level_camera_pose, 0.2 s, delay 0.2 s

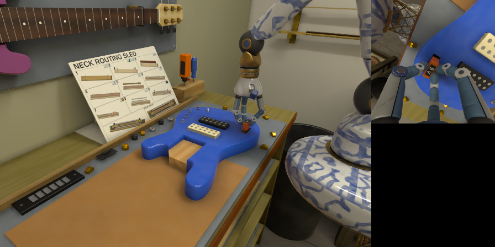R 214 366 750, 5 99 -10, -84 9 54, 13, tips 0 -19 147, 9 9 144, -9 9 144. Base. Camera 459, 1 45 89, 100 -3 0
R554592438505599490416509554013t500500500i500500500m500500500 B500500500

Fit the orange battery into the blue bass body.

R554593438505599490416509554000t500513494i493492496m505492496
